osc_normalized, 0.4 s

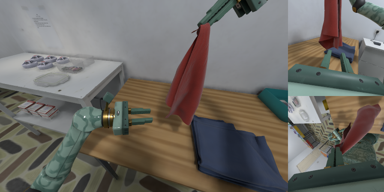R 500 -151 1249, -17 69 -71, -23 -73 -65, 2. L 430 -15 979, 15 -98 -10, -99 -14 -8, 29. Base. Head 0 40. Camera 204 0 1264, 77 0 -64, 0 -100 0

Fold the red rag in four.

[0.000, 0.000, 0.000, 0.000, 0.000, 0.000, 0.94, -0.017, -0.165, -0.023, 0.007, -0.062, 0.131, 0.47, 0.000, 0.000, 0.000, 0.000, 0.000]
